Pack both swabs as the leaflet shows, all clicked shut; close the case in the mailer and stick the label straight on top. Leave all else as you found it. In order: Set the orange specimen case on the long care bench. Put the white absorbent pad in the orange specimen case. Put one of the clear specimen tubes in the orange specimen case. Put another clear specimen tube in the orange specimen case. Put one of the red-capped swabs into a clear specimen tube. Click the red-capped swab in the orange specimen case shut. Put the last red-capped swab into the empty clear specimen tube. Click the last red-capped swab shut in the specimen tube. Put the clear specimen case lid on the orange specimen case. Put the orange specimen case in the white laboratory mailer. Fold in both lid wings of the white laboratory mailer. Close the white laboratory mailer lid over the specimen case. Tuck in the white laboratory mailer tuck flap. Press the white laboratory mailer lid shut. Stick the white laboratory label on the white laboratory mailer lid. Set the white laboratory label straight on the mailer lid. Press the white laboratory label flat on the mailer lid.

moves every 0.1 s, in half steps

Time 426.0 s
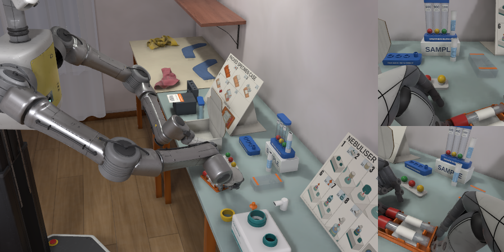C528 R534730559477591535584500554001t516538635i517563636m507547581r489544572e449654491 L525730592529582451414500450014t515470634i516427635m507453580r489457571e438666673

L483488524
L484482526t500499500
L487480519t499503501
L491484511
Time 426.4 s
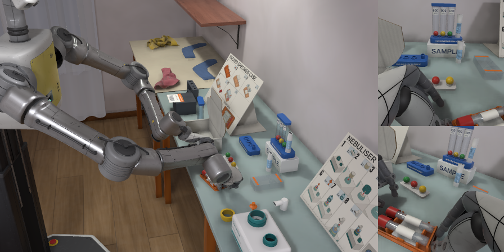C528 R533730560477591535584500555001t516538635i517563636m507547581r489544572e449654492 L522728597530582451414500449012t515468634i516427635m507453580r489457571e436664679

L495490506
hold
L497498500t500501500
hold
hold
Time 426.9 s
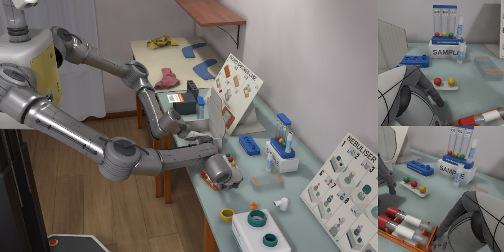C528 R533730560477591535584500555001t516538635i517563636m507547581r489544572e449654492 L521727597529582451414500449015t515471634i516427635m507453580r489457571e436664680

R499494496 L497490500
R501490492 L497480500
R504476485 L497462500
R506462481 L496446498e515470511
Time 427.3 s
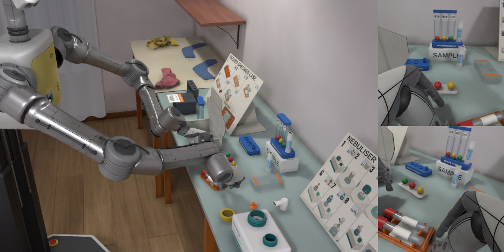C528 R535727557477591535584500555001t516538635i517563636m507547581r489544572e450654491 L521721597530582451414500449015t515471634i516427635m507453580r489457571e436662681

R506444481 L493426497e521456515
R503434483499496498500 L488412497e520450518
R495432486496488495500 L488398501504504499500e520440520
R487438489495480494500 L490392507510506500500e522430521
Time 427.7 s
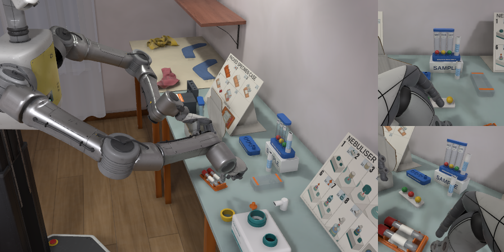C528 R535715554477592533580499559001t516538635i517563636m507547581r489544572e450647485 L519703598529583452413502450015t515471634i516427635m507453580r489457571e439652685

R481444491496474491500 L494388512513510501500e522420521
R478450496493468487500 L496388515514512499500e521414519
R475452496492464486500 L498386518517512500500e517412520
R473454497493464487500 L498386521519512499500e514408517
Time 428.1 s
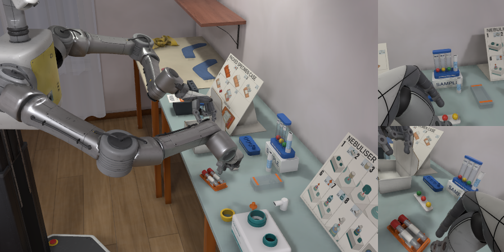C528 R531705553480595523564495576001t516538635i517563636m507547581r489544572e451642480 L519680601526587459410507457015t515471634i516427635m507453580r489457571e443635691

R474456494493464487500 L497388520517514500500e509408516
R475456496493464487500 L497388520517514500500e505410514
R475454496493464487500 L497388520517512500500e501412512
R473456497493464487500 L500390520517512500500e499416508
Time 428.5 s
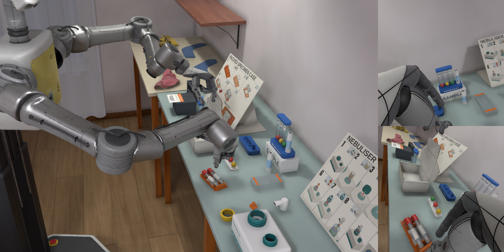C528 R527696551485598514542494590001t516538635i517563636m507547581r489544572e451637477 L518658606524592468406512467015t515471634i516427635m507453580r489457571e443616694

R474456494492466486500 L498394518516512498500e495422506
R475454493492466486500 L497402517516512498500
R472456495492464489500 L497426512512508499500
R472456495492464489500 L499450508507504500500
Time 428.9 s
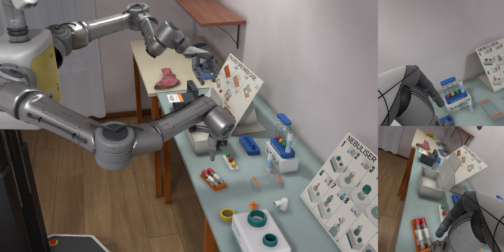C528 R522688550492600505518496598001t516538635i517563636m507547581r489544572e451632474 L518640609522594475405516475015t515471634i516427635m507453580r489457571e442602696

R475460496493466487500 L498476504
R478462496495470489500e504474499 L498490501
R482470496494476492500
R488478497496484495500
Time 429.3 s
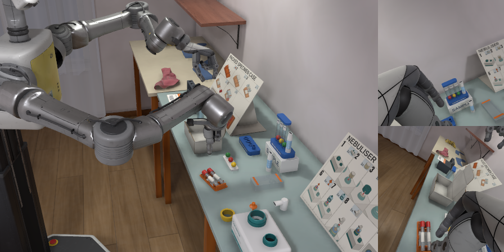C528 R519681549499600501499499600001t516538635i517563636m507547581r489544572e451627472 L518638610522594476404516475015t515471634i516427635m507453580r489457571e441600696

R492490499499492498500
hold
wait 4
L496498498
hold
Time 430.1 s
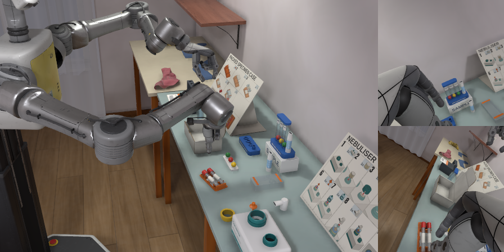C528 R518680549500600500496500600001t516538635i517563636m507547581r489544572e451627472 L518638610522594476404516475015t515471634i516427635m507453580r489457571e441600696

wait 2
Rt500499500i500503500
Rt498489502i499515503m499501510
Rt495472502i503531503m498513535
Rt494461499i506538500m498544550
